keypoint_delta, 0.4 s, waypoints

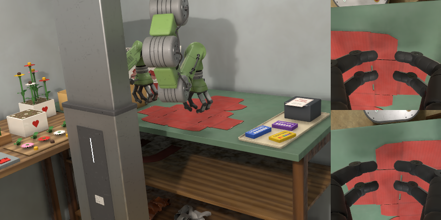R 87 547 1752, -3 100 3, -74 -4 67, 24, tips 18 -20 131, 18 20 131, -18 20 131, -18 -20 130. L -140 549 1958, 3 100 -3, -73 4 68, 24, tips 18 20 131, 18 -20 131, -18 -20 131, -18 20 131. Base. Camera 629, -3 29 96, 100 9 0

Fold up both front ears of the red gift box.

R523566488491503510485496515t500500500i500500500m500500500r500500500 L485566522510501490517494485t500500500i500499500m500499500r500501500 B500500500
